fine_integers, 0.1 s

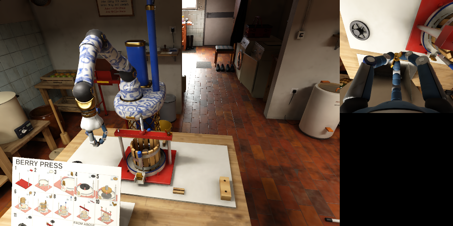R 579 12 996, 2 0 -100, 33 94 0, 10, tips 0 -14 147, 12 7 146, -10 6 145. Base. Camera 1189 451 1545, -84 -14 -52, -14 99 -3
57940,1197,99625,5207,30810,7,1035,0,-1351,14683,1247,741,14625,-964,630,14507,0,0,0

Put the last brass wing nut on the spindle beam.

55313,4444,103300,-770,31325,14,43,0,60,14001,-77,-630,13626,18,-68,13838,3,2,1
